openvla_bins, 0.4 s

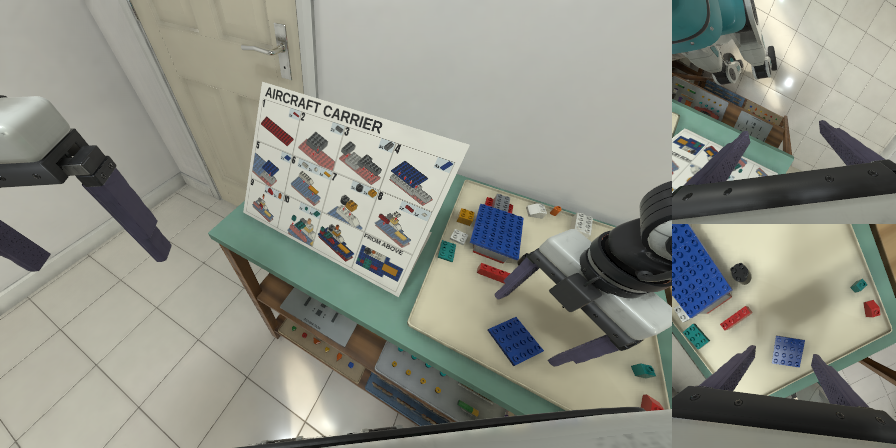R 317 161 434, 1 64 77, 37 72 -59, 103. L -274 33 304, 0 64 77, -100 7 -6, 128. Base. Camera 498, 0 -64 -77

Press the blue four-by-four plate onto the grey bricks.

127 138 129 129 128 131 205 128 128 128 128 128 128 255 128 128 128
